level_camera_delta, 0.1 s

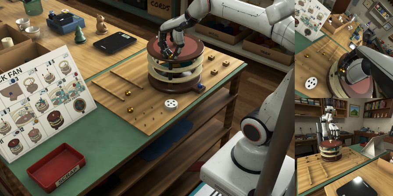R 82 669 1132, 0 100 1, -74 0 67, 14, tips 22 50 175, 33 86 178, 8 84 176, -14 60 80, -31 60 72. Base. Camera 883, -2 62 78, 100 3 0

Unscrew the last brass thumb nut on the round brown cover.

R500500499500500501487t501517494i498489497m500493497r500500500l501500500 B500500500
